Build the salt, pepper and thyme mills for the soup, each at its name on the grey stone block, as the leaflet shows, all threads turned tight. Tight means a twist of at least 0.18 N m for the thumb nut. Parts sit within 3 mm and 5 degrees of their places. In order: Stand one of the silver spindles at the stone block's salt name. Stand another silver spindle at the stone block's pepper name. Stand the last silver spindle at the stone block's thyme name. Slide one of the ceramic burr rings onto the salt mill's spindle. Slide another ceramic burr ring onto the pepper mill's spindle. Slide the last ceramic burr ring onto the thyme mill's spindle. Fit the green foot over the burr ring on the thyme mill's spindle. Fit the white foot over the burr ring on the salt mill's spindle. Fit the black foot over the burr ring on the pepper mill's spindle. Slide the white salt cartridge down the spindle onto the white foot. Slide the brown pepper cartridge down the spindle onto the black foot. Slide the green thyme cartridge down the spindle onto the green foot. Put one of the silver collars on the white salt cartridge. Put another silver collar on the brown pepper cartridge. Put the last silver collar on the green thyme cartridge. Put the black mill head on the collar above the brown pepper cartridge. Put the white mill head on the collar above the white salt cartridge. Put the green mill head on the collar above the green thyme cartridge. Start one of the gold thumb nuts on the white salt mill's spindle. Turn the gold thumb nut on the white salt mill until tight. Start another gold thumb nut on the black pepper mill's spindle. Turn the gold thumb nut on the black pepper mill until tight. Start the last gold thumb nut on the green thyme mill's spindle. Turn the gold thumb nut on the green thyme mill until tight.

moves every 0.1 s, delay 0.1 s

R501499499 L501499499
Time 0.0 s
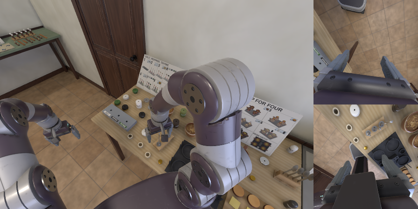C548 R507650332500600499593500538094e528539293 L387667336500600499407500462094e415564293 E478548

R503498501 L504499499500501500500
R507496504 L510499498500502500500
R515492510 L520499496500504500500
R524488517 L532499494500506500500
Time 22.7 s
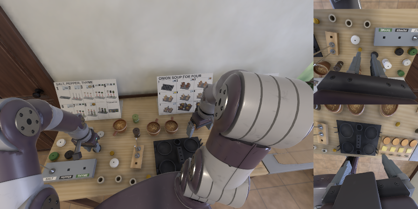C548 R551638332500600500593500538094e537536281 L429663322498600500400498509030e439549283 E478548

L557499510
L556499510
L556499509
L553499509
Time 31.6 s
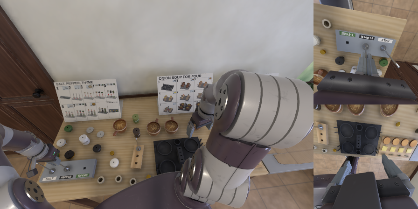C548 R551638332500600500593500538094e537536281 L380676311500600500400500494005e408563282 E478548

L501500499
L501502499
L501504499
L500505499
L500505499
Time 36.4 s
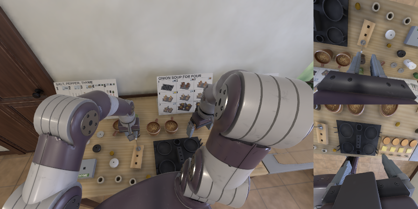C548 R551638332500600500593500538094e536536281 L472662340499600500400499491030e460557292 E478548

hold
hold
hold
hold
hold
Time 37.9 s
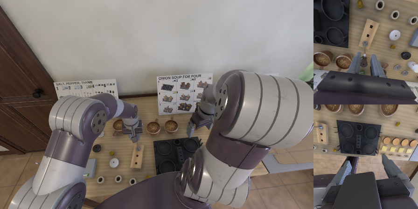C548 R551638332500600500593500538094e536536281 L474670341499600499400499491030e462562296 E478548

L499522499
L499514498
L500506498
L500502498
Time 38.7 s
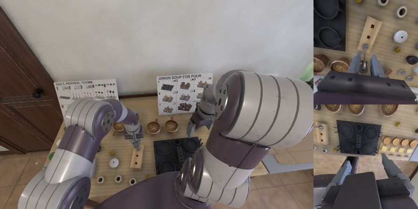C548 R551638332500600500593500538094e536536281 L474681341499600500400499491022e463568301 E478548

hold
hold
hold
L499493499
L499485499
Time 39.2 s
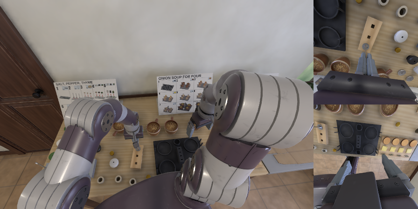C548 R551638332500600500593500538094e536536281 L474681341500600500400500491005e463568301 E478548

L499472499
L496462498
L486457494
L474459490499499500500
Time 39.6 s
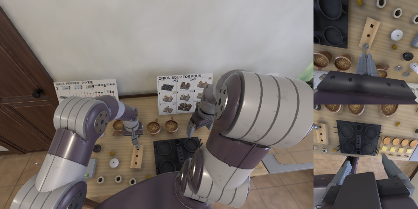C548 R551638332500600500593500538094e536536281 L474671341500600501400500491005e462561296 E478548

L462471487499498500500
L453485484499497500500
L448494483
L447498482500498501500
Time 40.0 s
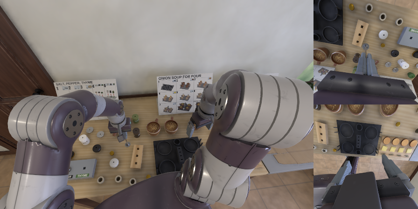C548 R551638332500600500593500538094e536536281 L459658336500600500401501489005e453552288 E478548

L447499482500497501500
L447499482500497501500
L447499482500498501500
L447500482500498501500
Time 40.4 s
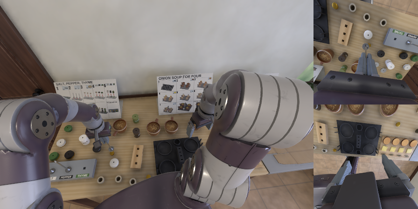C548 R551638332500600500593500538094e537536281 L438658329501600501401501485005e443550283 E478548

L447500482499498502500
L448501482499497502500
L449506483500497501500
L452513484500497501500
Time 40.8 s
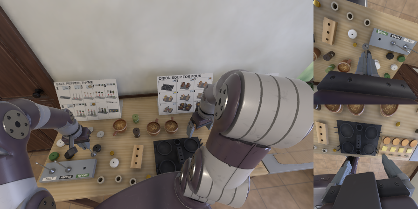C548 R551638332500600500593500538094e537536281 L416658322501600500402501482005e433549280 E478548

L463524487
L477532491500498501500
L489528495500498501500
L497518498
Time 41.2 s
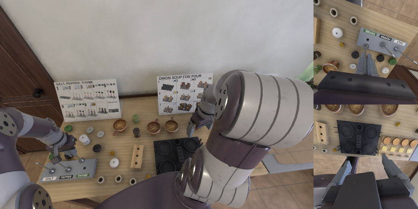C548 R551638332500600500593500538094e537536281 L401668318501600500402501479005e423555282 E478548

L500508499
hold
hold
hold
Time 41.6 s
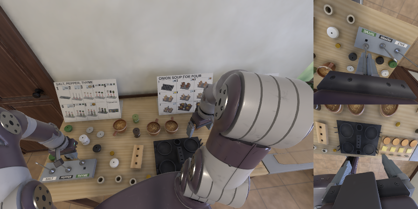C548 R551638332500600500593500538094e537536281 L400673317500600500402500478005e421558284 E478548

hold
hold
hold
L501499499
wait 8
L501501496500499500500
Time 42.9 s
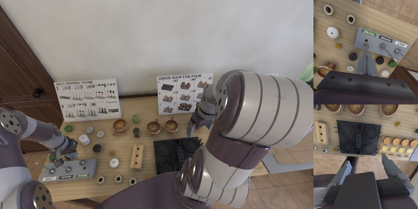C548 R551638332500600500593500538094e537536281 L400673317500600500402500478005e421558284 E478548

L502502493
L503504489
L504506486500499500500
L503506490
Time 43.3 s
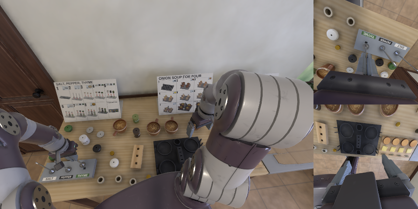C548 R551638332500600500593500538094e537536281 L401674314500600500403500477005e421558284 E478548

L501505496
hold
hold
hold
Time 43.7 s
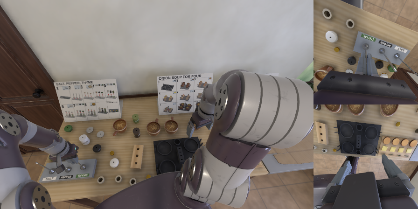C548 R551638332500600500593500538094e537536281 L401676313500600500403500476005e420559284 E478548

hold
L500501499
L500503499
L500504499
L501504499
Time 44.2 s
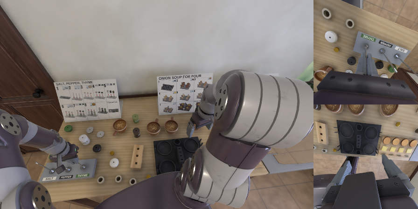C548 R551638332500600500593500538094e537536281 L401677313500600500403500476005e420559284 E478548

L501504499
L500504499
L500504499
L500504499
